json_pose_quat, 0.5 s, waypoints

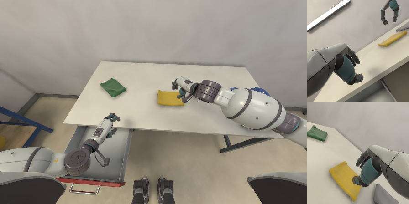R 600 -155 969, 25 11 -96, 91 31 27, 42, tips 21 26 153, 30 89 155, 6 89 155. L 400 232 892, 52 -12 -85, -83 16 -53, 43, tips 21 -26 153, 30 -89 154, 6 -89 155. Base. Head 0 55. Camera 154 0 1489, 57 0 -82, 0 -100 0
{"right": {"position": [0.600, -0.155, 0.969], "rotation": [0.070, 0.575, 0.806, 0.119], "gripper": 0.042, "thumb": [0.021, 0.026, 0.153], "index": [0.030, 0.089, 0.155], "middle": [0.006, 0.089, 0.155]}, "left": {"position": [0.400, 0.232, 0.892], "rotation": [0.171, -0.609, 0.743, -0.218], "gripper": 0.043, "thumb": [0.021, -0.026, 0.153], "index": [0.030, -0.089, 0.154], "middle": [0.006, -0.089, 0.155]}, "base": [0.000, 0.000, 0.000], "head": [0.001, 0.959]}

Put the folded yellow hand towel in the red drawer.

{"right": {"position": [0.598, -0.202, 0.939], "rotation": [0.062, 0.613, 0.780, 0.106], "index": [0.030, 0.088, 0.155]}, "left": {"position": [0.512, 0.075, 0.905], "rotation": [0.100, -0.589, 0.786, -0.159], "thumb": [0.021, -0.027, 0.153]}}
